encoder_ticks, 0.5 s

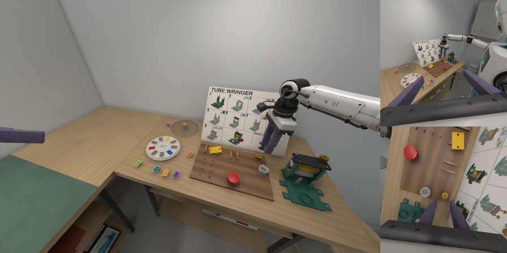R joints 96 34 -99 62 -83 88 -60, 591 -282 90, 0 0 -100, 100 -5 0, 40. L joints -29 56 83 127 -39 91 -12, 261 299 341, 44 -82 -38, -80 -54 25, 128. Torso joints 304. Base. Camera 157 9 489, 81 9 -58, 11 -99 0
3146,2438,926,2752,1103,3055,1361,40,1718,2691,2995,3495,1607,3078,1911,128,304,0,0,2048

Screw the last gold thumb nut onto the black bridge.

3106,2423,925,2739,1091,3015,1287,40,1719,2690,2995,3495,1608,3078,1910,128,304,0,0,2048
